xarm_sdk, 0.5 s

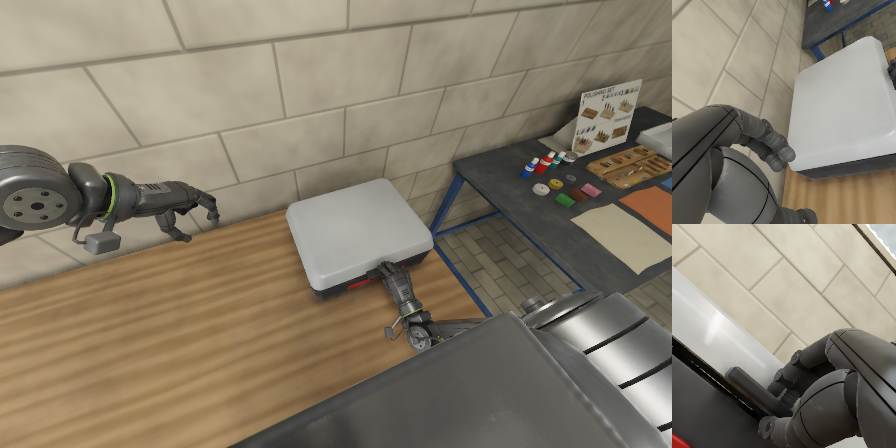R 386 -283 117, 87 -1 -49, 49 0 87, 13, tips 13 26 105, 20 52 105, 5 52 105, -8 34 55, -18 33 50. L 458 97 433, 3 -7 -100, -50 86 -7, 40, tips 13 -13 104, 20 -65 105, 6 -65 105, -8 -33 55, -18 -33 50. Base. Head -22 52. Camera 121 -28 780, 57 -23 -79, -37 -93 0
right.set_servo_cartesian([386.4, -283.3, 116.9, 119.2, 0.3, 89.8])
right.set_gripper_position(142)
right.move_thumb(12.5, 25.8, 104.5)
right.move_index(19.8, 51.8, 105.0)
right.move_middle(4.9, 52.0, 105.1)
right.move_ring(-8.3, 34.0, 55.3)
right.move_little(-18.1, 32.6, 49.7)
left.set_servo_cartesian([458.1, 97.2, 432.9, -175.9, -0.3, -150.1])
left.set_gripper_position(418)
left.move_thumb(12.7, -13.1, 104.4)
left.move_index(20.0, -65.3, 105.4)
left.move_middle(5.7, -65.4, 105.4)
left.move_ring(-8.0, -33.5, 55.3)
left.move_little(-17.9, -32.7, 50.0)
base.move(0.0, 0.0, 0.0)
head.move(-22.0, 52.0)

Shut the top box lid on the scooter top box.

right.set_servo_cartesian([385.4, -284.0, 111.3, 120.0, 0.6, 89.8])
right.set_gripper_position(153)
right.move_thumb(12.6, 25.7, 104.5)
right.move_index(19.9, 53.8, 105.9)
right.move_middle(5.9, 52.1, 104.9)
right.move_ring(-8.3, 34.1, 55.3)
right.move_little(-17.9, 32.6, 49.8)
left.set_servo_cartesian([458.3, 97.1, 432.8, -175.9, -0.3, -150.1])
left.set_gripper_position(421)
left.move_thumb(12.5, -13.1, 104.4)
left.move_index(20.0, -65.4, 105.4)
left.move_middle(5.6, -65.4, 105.4)
left.move_ring(-8.1, -33.8, 54.7)
left.move_little(-17.5, -32.6, 49.7)
base.move(-0.1, -0.1, 0.0)
head.move(-22.0, 51.8)
